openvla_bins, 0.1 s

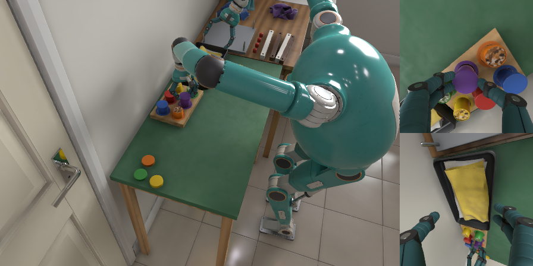R 79 -439 1525, -49 68 54, 82 58 1, 100, tips 0 -59 146, 12 58 147, -12 57 147. L -64 -157 1358, 1 64 77, -90 33 -27, 38, tips 0 28 145, 12 -28 146, -12 -28 146. Base. Camera 1009, 1 -65 -76

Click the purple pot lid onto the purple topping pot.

128 128 128 128 128 128 202 128 128 128 128 128 128 128 128 128 128 130 129 128 128 128 48 128 128 128 128 128 128 128 128 128 128 128 128
